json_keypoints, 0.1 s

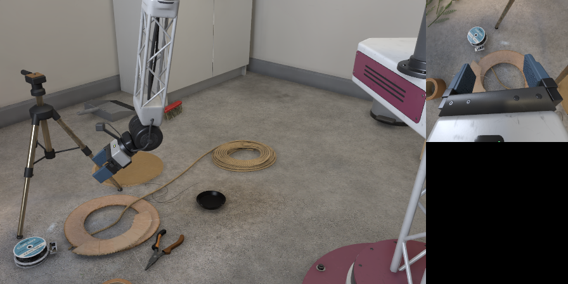R 489 817 219, -14 80 -59, 98 17 0, 94. Camera -632 574 876, 89 -9 -45, -10 -100 2
{"arm": {"points": [506.3, 721.0, 289.1, 433.3, 807.0, 218.8, 545.5, 826.7, 218.8]}}

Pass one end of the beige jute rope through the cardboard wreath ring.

{"arm": {"points": [504.6, 722.1, 292.1, 431.2, 807.6, 221.9, 543.3, 827.9, 221.8]}}
